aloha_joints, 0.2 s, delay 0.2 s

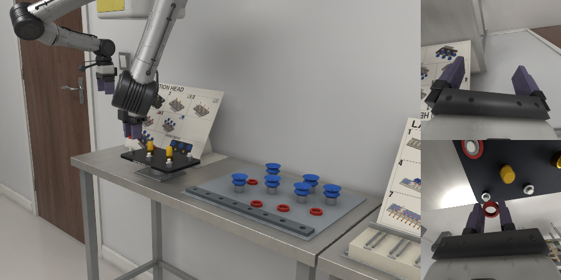R joints -24 3 -72 103 -22 -92 53, -4 82 130, 0 -1 -100, 30 -96 1, 29. L joints -66 18 39 130 44 -76 -16, 24 475 231, 0 0 -100, 0 100 0, 94. Torso joints 675. Base. Camera -478 -1253 489, 49 83 -26, 86 -50 1
[-1.150, 0.318, 0.681, 2.264, 0.765, -1.333, -0.271, 1.00, -0.423, 0.061, -1.258, 1.799, -0.388, -1.607, 0.920, 0.31, 0.675, 0.000, 0.000, 0.000]

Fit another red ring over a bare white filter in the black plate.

[-1.151, 0.318, 0.682, 2.263, 0.767, -1.333, -0.272, 1.00, -0.414, 0.033, -1.250, 1.678, -0.383, -1.515, 0.946, 0.31, 0.675, 0.000, 0.000, 0.000]
